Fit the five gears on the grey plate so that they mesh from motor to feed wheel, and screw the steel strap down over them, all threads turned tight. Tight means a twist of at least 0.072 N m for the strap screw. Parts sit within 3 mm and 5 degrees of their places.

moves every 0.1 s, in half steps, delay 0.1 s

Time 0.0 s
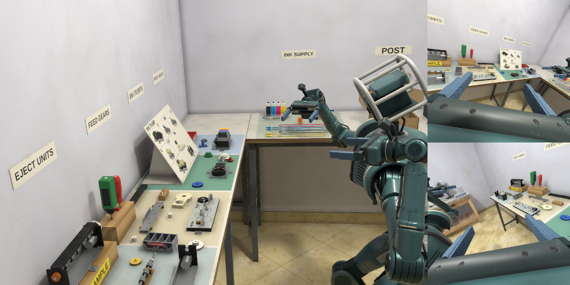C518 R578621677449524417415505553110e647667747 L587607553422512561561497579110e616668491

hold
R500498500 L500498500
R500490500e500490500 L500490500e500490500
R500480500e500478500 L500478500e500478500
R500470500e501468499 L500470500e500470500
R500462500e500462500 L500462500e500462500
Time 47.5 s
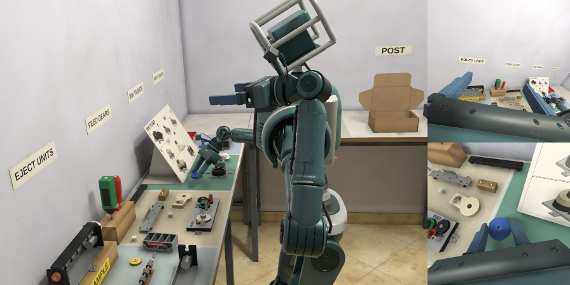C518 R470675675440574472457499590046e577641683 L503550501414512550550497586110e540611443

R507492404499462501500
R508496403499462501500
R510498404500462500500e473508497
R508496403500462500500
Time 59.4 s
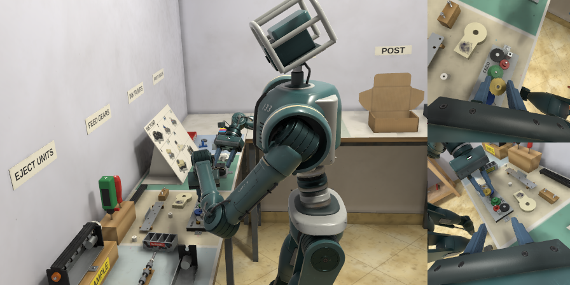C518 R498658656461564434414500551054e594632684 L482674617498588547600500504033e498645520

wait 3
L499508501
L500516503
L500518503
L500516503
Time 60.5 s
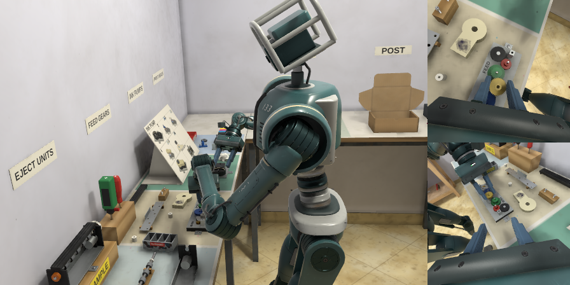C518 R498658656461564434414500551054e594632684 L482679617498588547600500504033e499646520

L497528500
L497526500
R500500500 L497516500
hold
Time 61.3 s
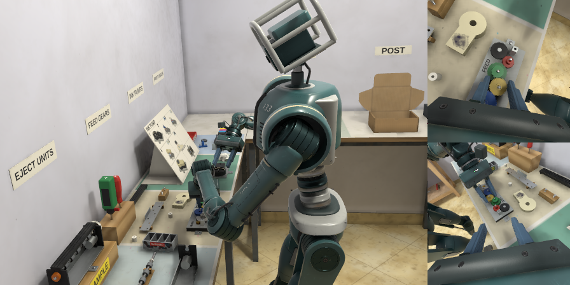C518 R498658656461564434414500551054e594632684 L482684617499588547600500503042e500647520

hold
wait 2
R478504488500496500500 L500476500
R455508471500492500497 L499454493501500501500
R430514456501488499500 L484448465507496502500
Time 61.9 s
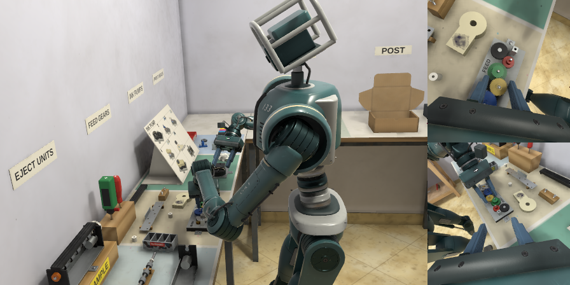C518 R496658655461564434414500550054e592632685 L482682617499588547600500503042e500646520

R414516448500486500495 L469458436510492502503
R406516442500486500500e383520518 L460466415513488502500e512504410
R405516441500486500500e378532495 L456474405515488502500
R402516441500484500500e378538476 L455478400517488504500
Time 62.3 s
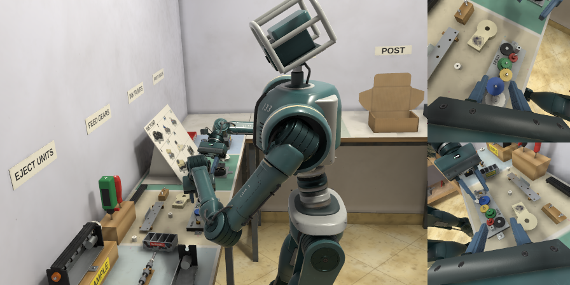C518 R480661644468564430409501542049e571634691 L477672606495585552600501509045e499646508

R405516441500484500496e381534462 L453478402517486504500
R404516439501484501500e382530451 L455478400517486504500
R405516438501484501500 L455476400517488504503
R406516439500486500500 L455476400517488504500
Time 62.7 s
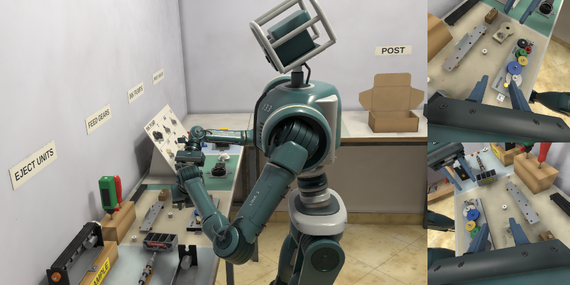C518 R459665632477564427405501531045e545641684 L467668584487578562598502519045e506644485

R405518441500486500496 L453476402517486504500
R406518442500486500500 L455478403517486504500
R410516444500486500500 L457478406515488502500
R430514453501488501500 L466482425513490502500
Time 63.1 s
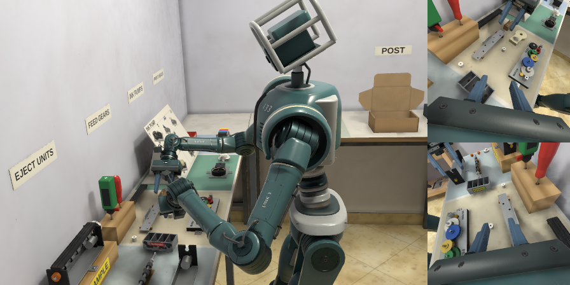C518 R439669620485564425402501520041e521641670 L458662563479569569596501528048e515637467

R452510468501492501500 L475488449510494502500
R475506485 L488494475
L496498493
hold
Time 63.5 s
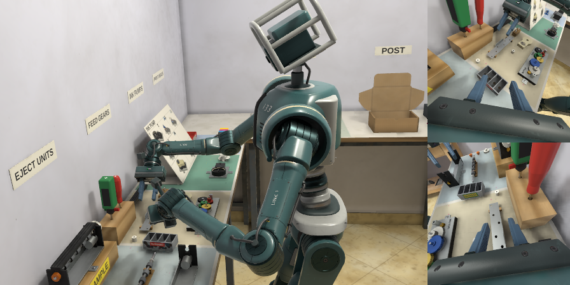C518 R428671612490565424401501513041e508636661 L452660551475564573595500533048e520632460

hold
R500500500
hold
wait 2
R499522496499498501484
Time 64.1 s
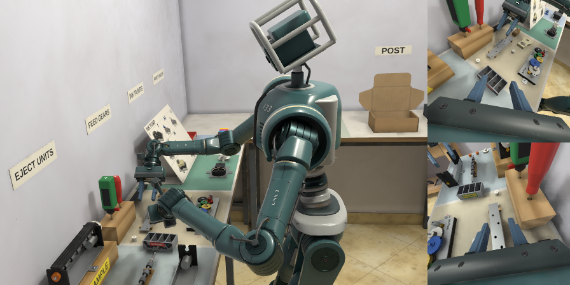C518 R428671612490565424401500514041e508636661 L452660551475564573595500533048e520632460

R498542491499498501478
R498548491
R497542494
R499536499
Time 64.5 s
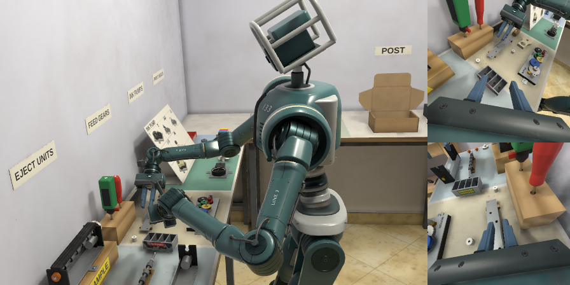C518 R427679611490564424401500513019e507637658 L452660551475564573595500533048e520632460

R500530500
R500518500
R500506500
hold
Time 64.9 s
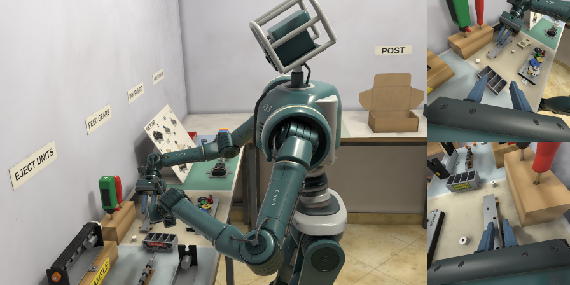C518 R427684611490564424401500513019e507637656 L452660551475564573595500533048e520632460

hold
hold
R500500500500500500481
hold
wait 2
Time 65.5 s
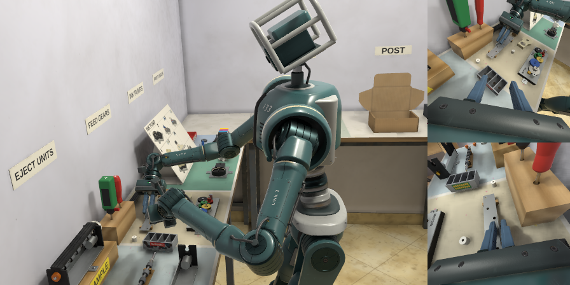C518 R427684611490564424401500513002e507637656 L452660551475564573595500533048e520632460

hold
hold
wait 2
R500480500
R504460502
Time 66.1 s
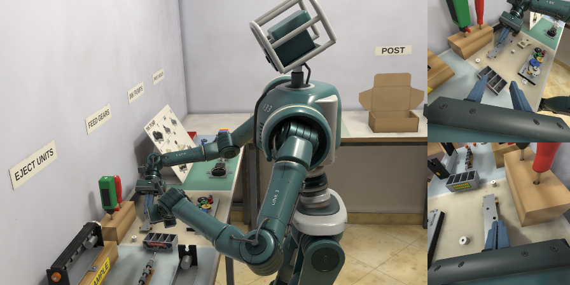C518 R427684611490564424401500513001e507637656 L452660551475564573595500533048e520632460

R524452502e529514525
R551458502
R576472500
R591484501
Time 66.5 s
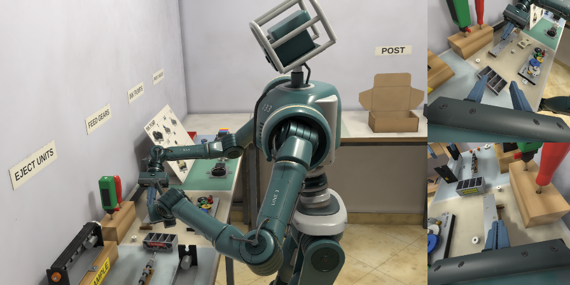C518 R434675611490564424401499513001e517642664 L452660551475564573595500533048e520632460

R598490500499502499500
R599488501
R600488500e586514540
R598490500e585508536
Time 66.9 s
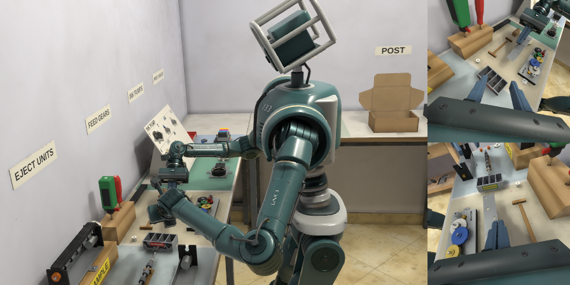C518 R453673611489564424401500514001e531645672 L452660551475564573595500533048e520632460

R595490500e581500535
R588492501e575494532
R559504500
R530514500
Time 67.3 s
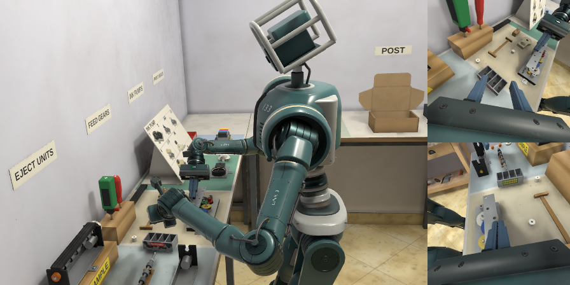C518 R473671611489564424401500514001e548646680 L452660551475564573595500533048e520632460

R508512500
hold
hold
R500500500
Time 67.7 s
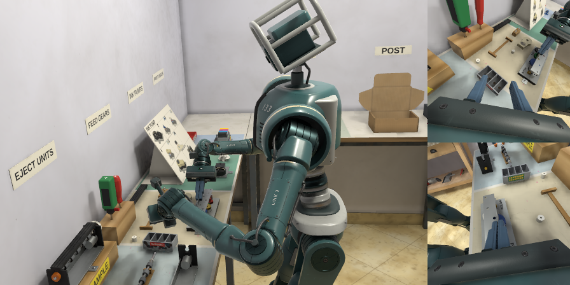C518 R477673611490564424401500514001e552646680 L452660551475564573595500533048e520632460

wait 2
R500506500
R499514499
R499514499500498497500
R500510500
